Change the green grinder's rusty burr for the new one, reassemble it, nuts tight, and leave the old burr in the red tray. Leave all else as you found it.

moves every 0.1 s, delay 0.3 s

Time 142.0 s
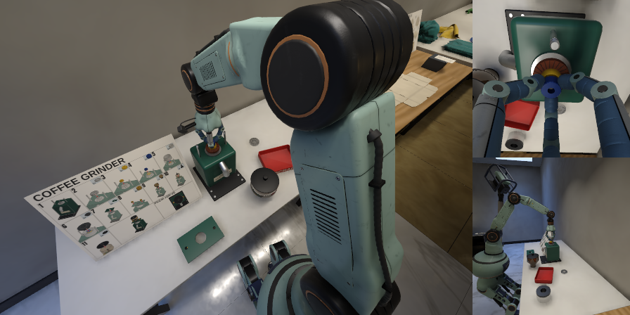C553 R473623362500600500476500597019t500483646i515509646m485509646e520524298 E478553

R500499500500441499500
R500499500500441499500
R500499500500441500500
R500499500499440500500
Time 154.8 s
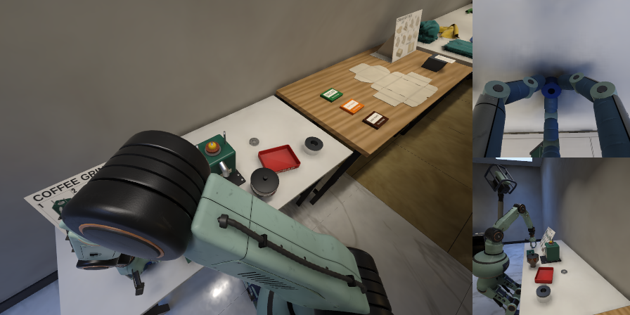C553 R422675270500600500400500495019t500483646i514509646m484509646e476544273 E478553

R501501501500499500500t500503499i495498498m506497497
R501501501500498500500t500499500i501500500m499500500
Rt500496500i503502500m498501500
R500499500t500495500i504503500m496502500
R500489500t500482500i516509500m486509500
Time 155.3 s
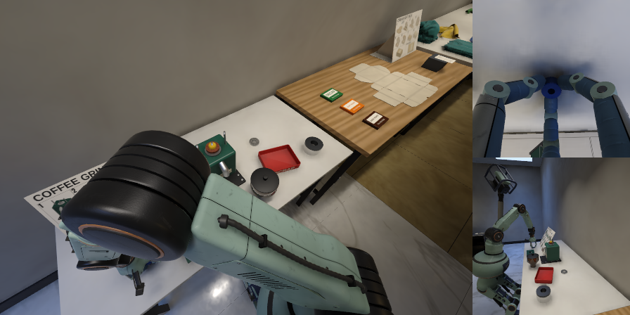C553 R422675270500600500400500495019t500483646i514509646m483509646e476544273 E478553

R502477502500502500500t500480501i519510501m482511500
R507466512500506500500i515508500m487508500
R512460522500509500500t500493500i508504500
R517459530500511500500
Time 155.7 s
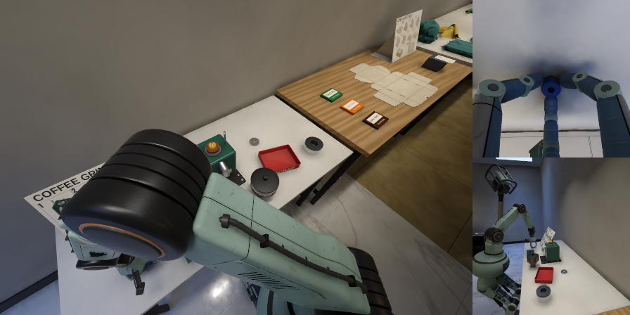C553 R422673270500600500400500494031t500476646i519512646m479512646e477543273 E478553

R519461534500511499500
R520461535500511499500
R520461534500511499500
R520461534500512499500
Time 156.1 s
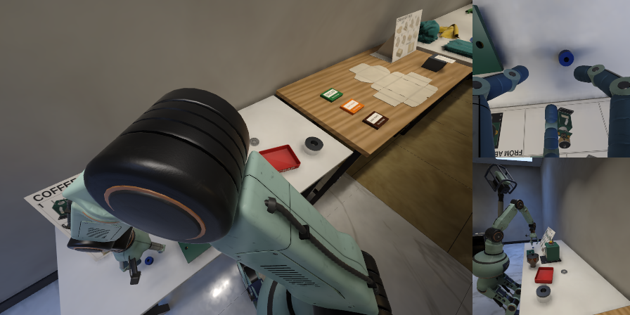C553 R427657279499600500400499506063t500461647i534520646m466520647e489532276 E478553

R520461535500512500500
R519462534500511500500
R519462535501511499500
R520463535501511499500
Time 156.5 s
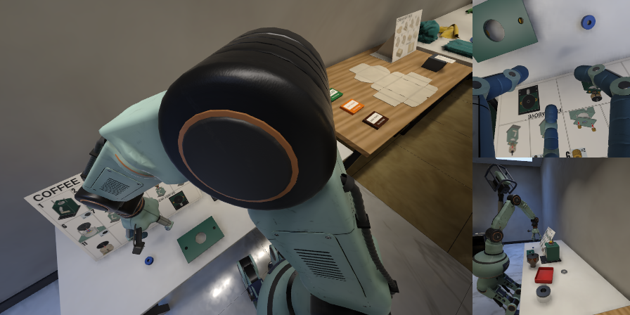C553 R436640294500600500403500523063t500461646i534520646m466520647e503523279 E478553

R521463536500512499500
R522466538500512499500
R523471540500511499500
R524475543500511500500
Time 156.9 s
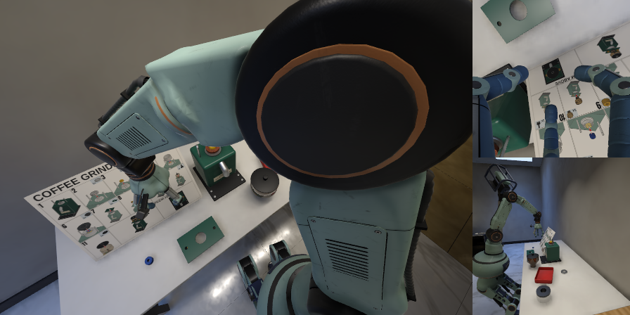C553 R444623309500600500408500539063t500461646i534520646m466520647e515518280 E478553

R526480545501511500500
R526485546501511499500
R526489546501511499500
R527495547501511499500
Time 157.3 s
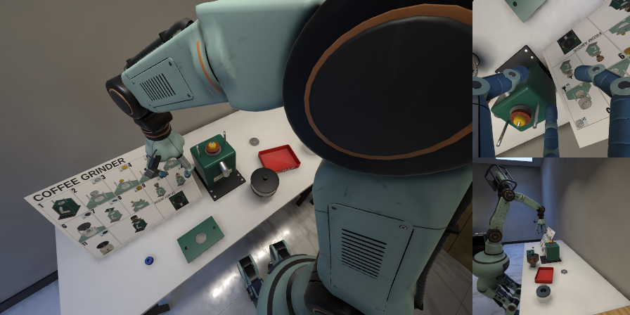C553 R454610327499600499416500554063t500461646i534520646m466520647e522516282 E478553

R527502547500512500500
R524516543500512500500
R519531534501511499500
R511543520501509499500
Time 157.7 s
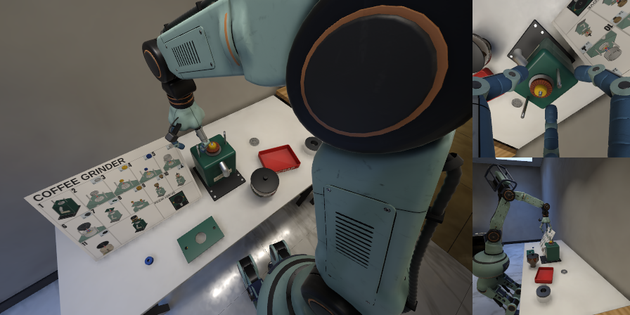C553 R465605347500600500426500568063t500461646i534520646m466520647e523517287 E478553

R504548507501507500500
R500541501501504500500
R500529500501502500500
R500514500
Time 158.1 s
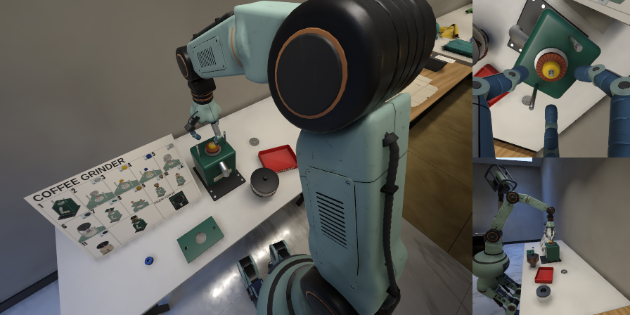C553 R473617362500600499438501579063t500461646i534520646m466520647e521523297 E478553

R500504499
hold
hold
Rt500505500i496498500m504498500
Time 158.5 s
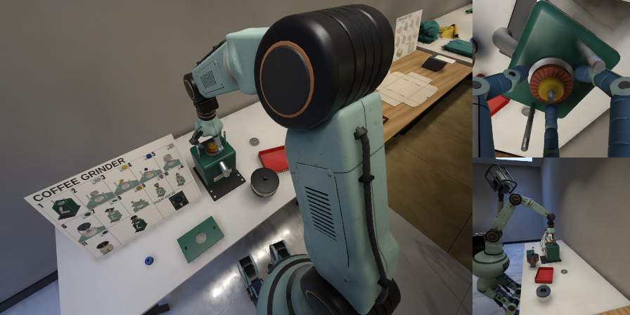C553 R474630362500600500442500581063t500461646i534520646m466520647e519526300 E478553

hold
R499500500i496498500m504498500
Rt500505500i496498500m504497500
Ri496498500m504497500
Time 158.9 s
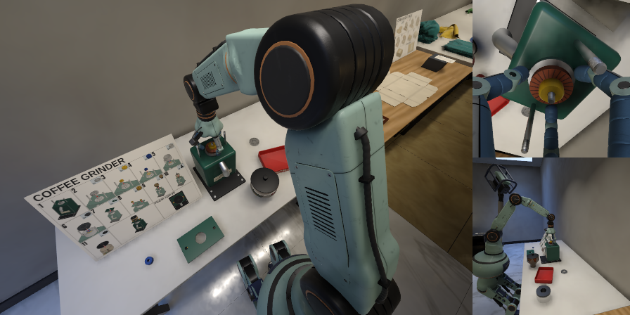C553 R473630362500600500442500581060t500463646i533519646m467519647e519526300 E478553

Rt500502500i496498500m504498500
Rt500499500i496498500m504498500
Ri499499500m500501500
Rt500505499i496497499m505497499
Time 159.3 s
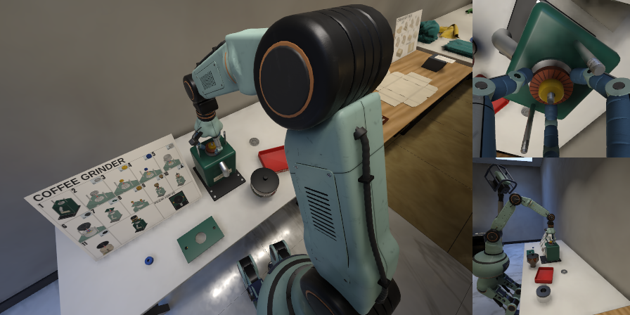C553 R473630362500600500442500581050t500467647i528517646m471516647e519526300 E478553

Rt500511497i491495497m510494496
R500499500t500513496i486492494m515491494
R500495500
R500487500m514492495
R500477500m514493495
R502468501500501500500
R509460502500506500500
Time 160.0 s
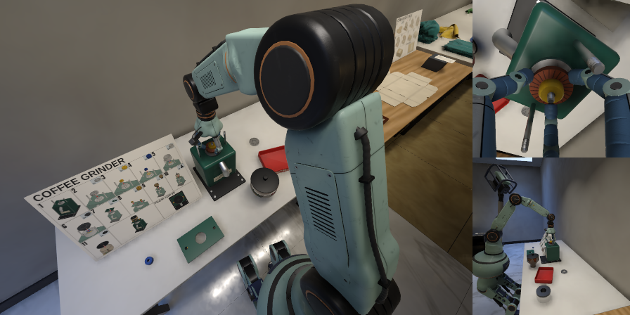C553 R473629362500600500442500581046t500468646i526515646m473515646e519525300 E478553

R518457504500510500500
R532468506500511500500
R545482509500512500500
R550497510500512500500
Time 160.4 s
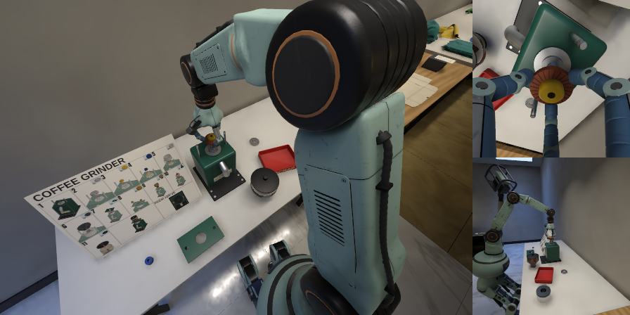C553 R475616362500600500445500584046t500468646i526515646m473515646e522522296 E478553

R551507510500512500500
R547517509499512499500
R545524509499512499500
R539531508500511499500
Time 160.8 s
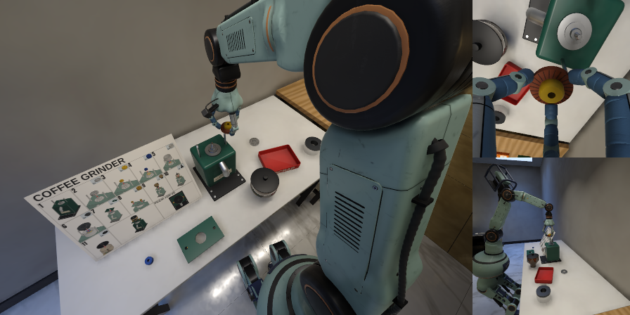C553 R492608366499600500460499592046t500468646i526515646m473515646e530518292 E478553

R536537507501511499500
R534540507501511500500
R533539507500512500500
R533540506500512499500
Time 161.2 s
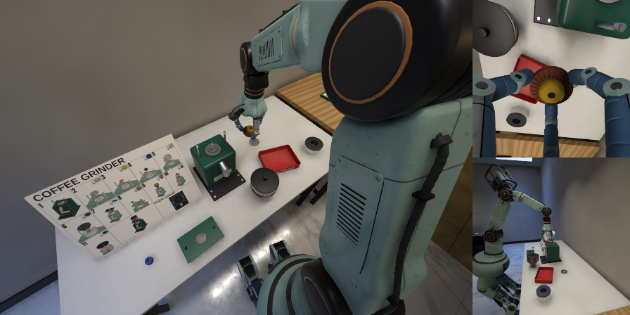C553 R511618370500600499477501597046t500468646i526515646m473515646e534518295 E478553

R532539506500511499500
R532540506501511500500
R532540506501512500500
R532539506500512500500
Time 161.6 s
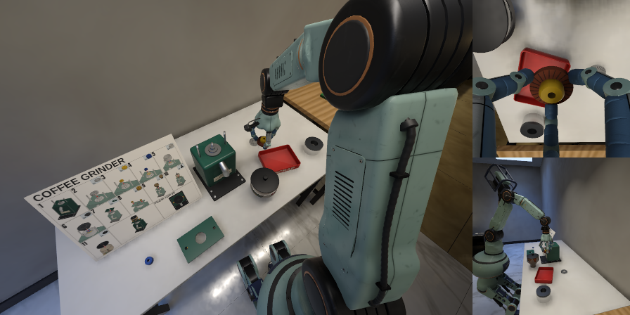C553 R526635373500600499495501600046t500468646i526515646m473515646e536523303 E478553

R530536506500510500500i487493496m515493495
R524529505501508499500
R516519503501506499500
R508509501i486493495m514493495
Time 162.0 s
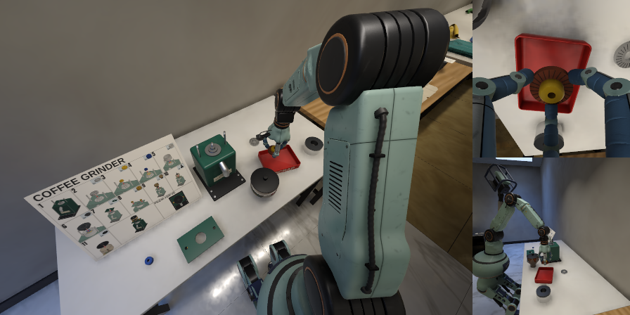C553 R540653376500600500512501599046t500468646i526515646m473515646e540530313 E478553

R503502501
hold
hold
R499508501
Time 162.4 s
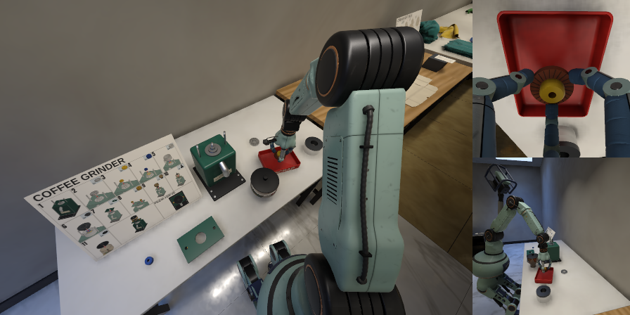C553 R548662378500600500522500598046t500468646i527516646m474516646e544535319 E478553

R499517502
R499523501
R500524500
R500519500
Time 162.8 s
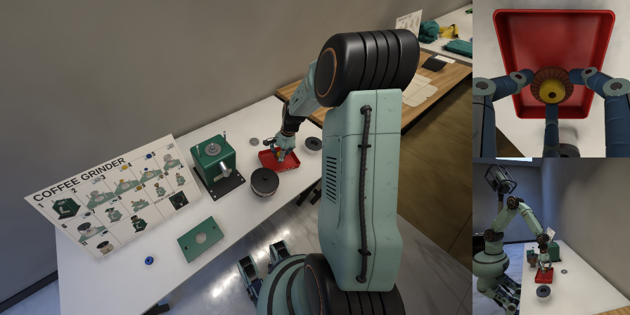C553 R548665378500600500521500598046t500468646i527516646m474516646e544536320 E478553

R500512500i485494495
R500505500
hold
hold
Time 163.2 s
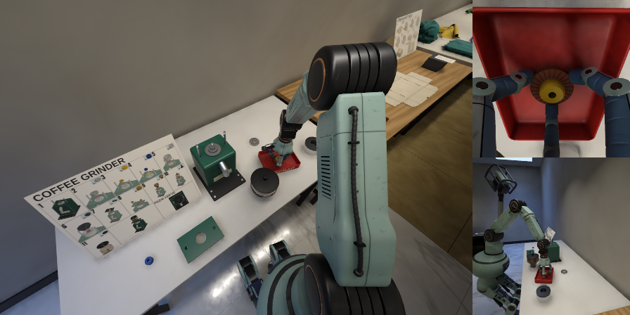C553 R548674378500600500521500598046t500468646i527516646m474516646e544542325 E478553

R500500500
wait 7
R500501500500499500500t500507498i490496497m510495497
R500502500500498500500t500502499i497499499m503499499
Rt500499500i501501500m499501500
R500501500t500497500i503502500m497502500
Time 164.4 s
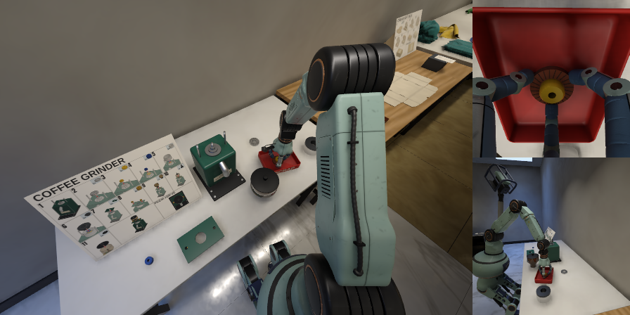C553 R548674379500600500521500598046t500468646i527516646m474516646e544542326 E478553

R500491500t500495500i505503500m495503500
R499479501t500492500i508504500m492504500
R493469507500501500500t500495500i506503500m494503500
R486466516499502500500i503501500m497502500
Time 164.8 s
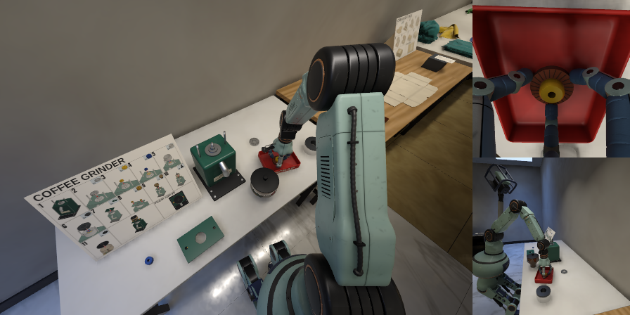C553 R548674378500600500520500598051t500466646i529517646m471517646e544542326 E478553

R476475528499503500500
R468489537500503500500
R464496542500503500500
R464498542500504500500
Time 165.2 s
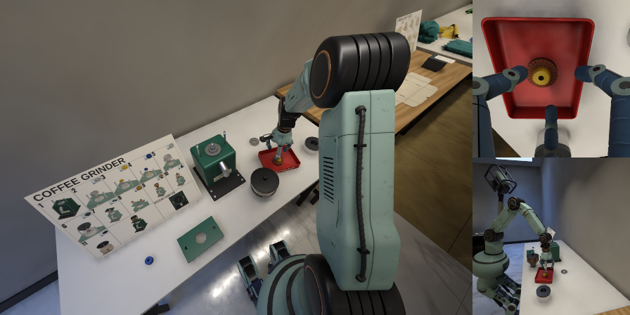C553 R543661384500600500522500598064t500460646i534520646m465520646e542537321 E478553

R465502539501504500500
R467506537501503500500
R478513525501502501500
R490518512
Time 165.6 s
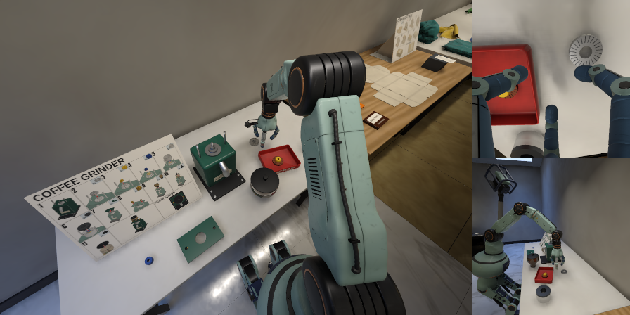C553 R528659401501600499527501596064t500460646i534520646m465520646e536546328 E478553

R497513504
hold
hold
hold
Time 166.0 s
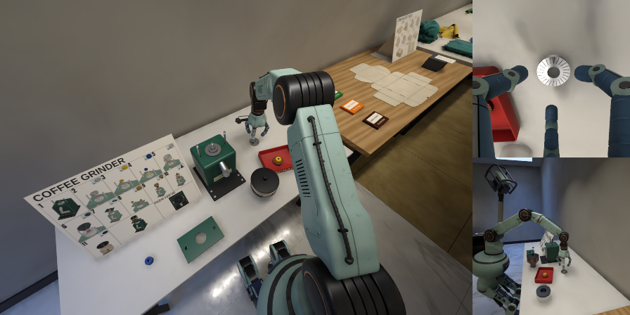C553 R520665410500600500529500596064t500460646i534520646m465520646e532558335 E478553

R501507501
R501515502
R501520502
R501521501
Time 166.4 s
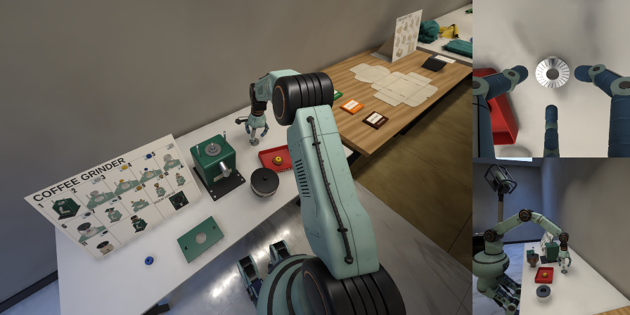C553 R520665410500600500529500596064t500460646i534520646m465520646e532559335 E478553

R500516500
R500510500
hold
hold
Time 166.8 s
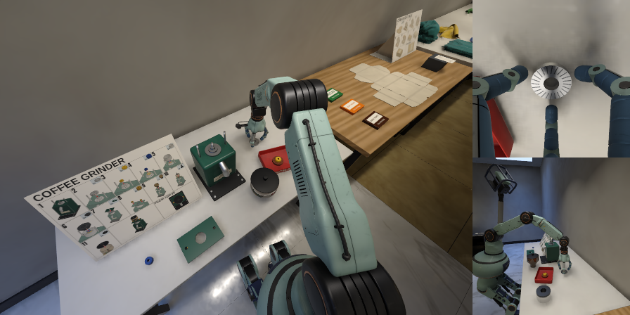C553 R520674410500600500529500596064t500460646i534520646m465520646e532564338 E478553

R500501500
Ri500500501m500500501
Rt500504501i496498501m504497501
Rm504497500
Rt500504500i496498500
R501502500t500506500i495497500m505497500
Rt500506500i495497500m504498500
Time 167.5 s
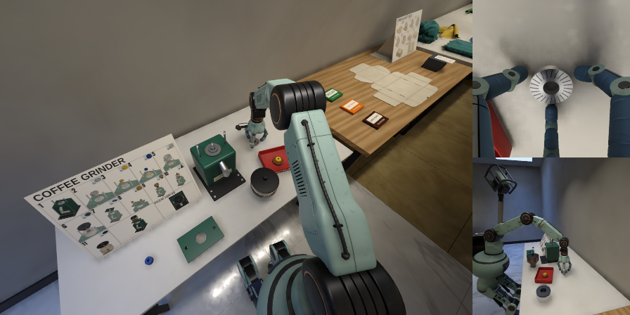C553 R520675411500600500529500596063t500461646i534520647m466520647e532565338 E478553

Rm504498500
Rt500500499i495497500m505497500
Rt500499500i495497500m500499500
Rt500504499i496498499m504498499
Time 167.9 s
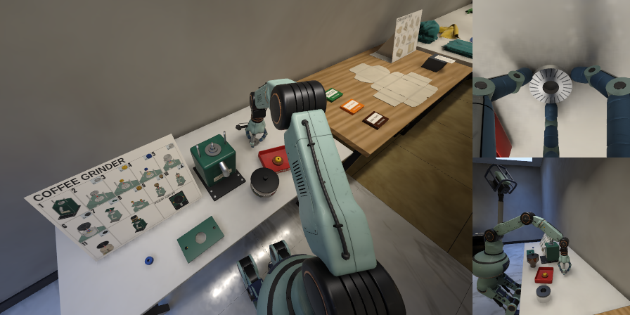C553 R520675411500600501529500596052t500467647i530517647m471517647e532565338 E478553

Rt500510498i491495497m509495497
Rt500515496i485492494m516492494
Ri484491494m516491494
R500500500
R500492499t500512496
R499480498500501499500
R493466493
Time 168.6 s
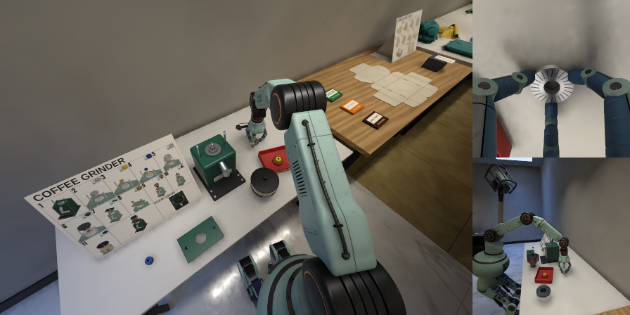C553 R520675411500600500529500596046t500470647i527516647m473516646e532565338 E478553

R487456487500501500500
R483451483500502500500
R481450480499502500500
R479451479499502500500
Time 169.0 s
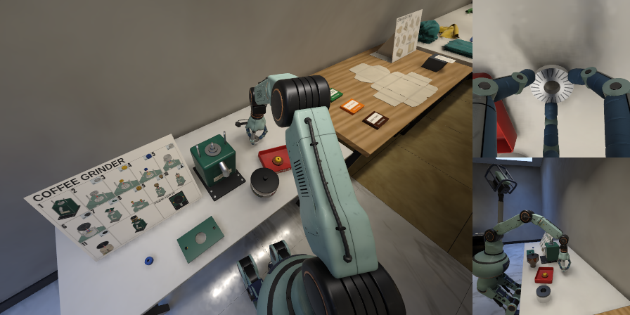C553 R519667409500600500530500595046t500470647i527516647m473515646e531559335 E478553

R480452479
R479451479500502500500
R480453480
R480452480499502500500
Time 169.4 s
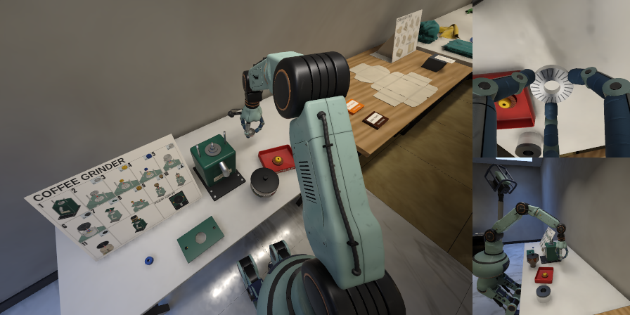C553 R511646401500600500533500595046t500470647i527516647m473515646e529544325 E478553

R480452479
R478454477499502500500
R475456475
R471463471500501500500i485490494m516493494
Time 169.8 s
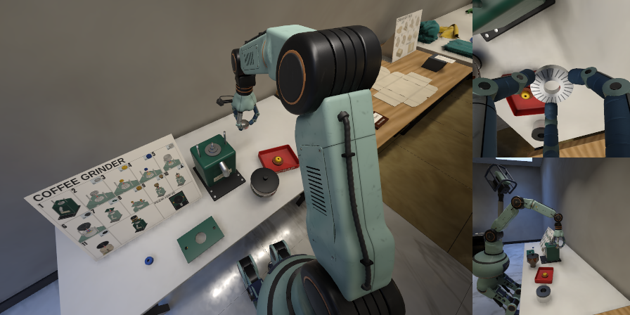C553 R502625392500600501535499594046t500470647i527516647m473515646e527533313 E478553

R468471467500502501500
R464480463
R464492463499502500500
R468511468
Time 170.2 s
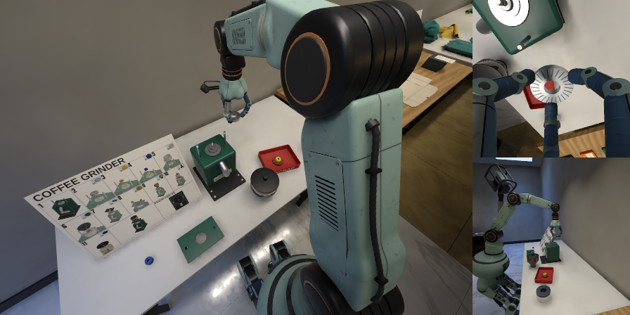C553 R492607381500600500537499593046t500470647i527516647m473516646e526525303 E478553

R475529476500501500500
R486543487500501501500
R496548496499502501500
R501541500i484492494m514491495
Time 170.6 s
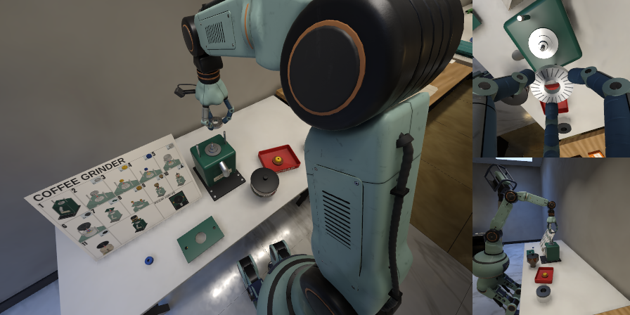C553 R477604365501600500540500592046t500470647i527515647m474516646e524521295 E478553

R501529500
R500514500
R500504500
hold
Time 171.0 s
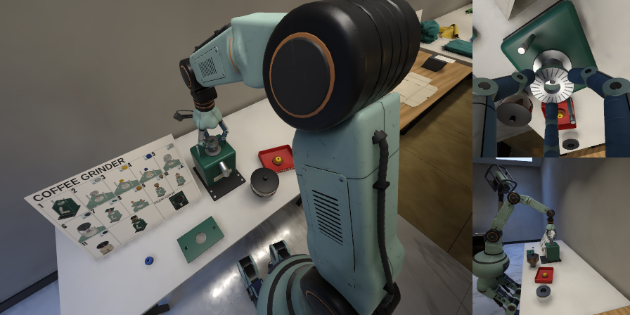C553 R474622361500600500542500591046t500470647i527515647m473516646e520524298 E478553

hold
Ri484491494m516492494
R500500500
R500500501
R499501501
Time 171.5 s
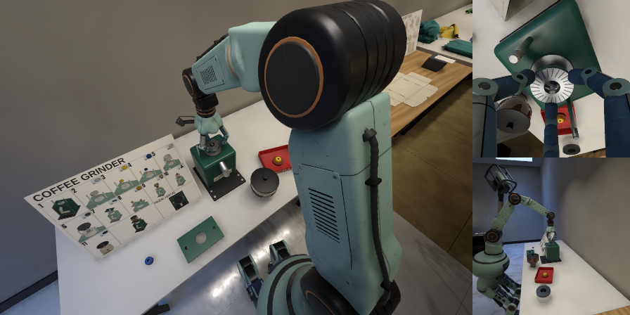C553 R474626362500600500542500591046t500470647i527516647m473516646e520524299 E478553

R500502500
R500502500
R500503500
R500504500
R500504500
